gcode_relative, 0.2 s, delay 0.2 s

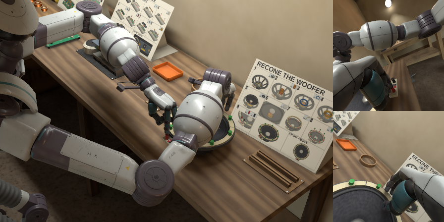R 873 -42 138, 5 4 -100, 76 64 7, 30, tips 22 33 153, 34 83 154, 10 84 154. L 628 -99 137, 11 -33 -94, -57 75 -33, 0, tips 29 -54 100, 26 -60 154, 8 -55 93. Base. Camera 215 -1285 1172, 26 75 -60, 95 -30 3

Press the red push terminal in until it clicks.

T1 G91 G1 X-8.4 Y-39.3 Z13.7 A0.0 B0.0 C0.0 S50.3
T2 G91 G1 X1.0 Y33.9 Z14.4
T2 M100 (index) 0.0 1.2 0.0
